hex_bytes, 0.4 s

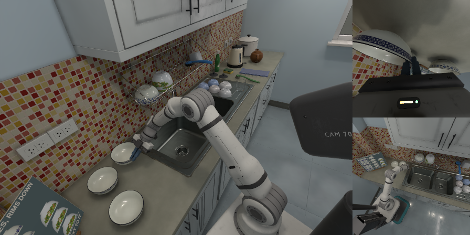R -292 723 635, -59 68 -43, 76 30 -57, 5. Base. Camera 1630, -5 59 80, 100 8 0

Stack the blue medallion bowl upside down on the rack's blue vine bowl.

7BC7F871E7FA7AE87EFFF800800800
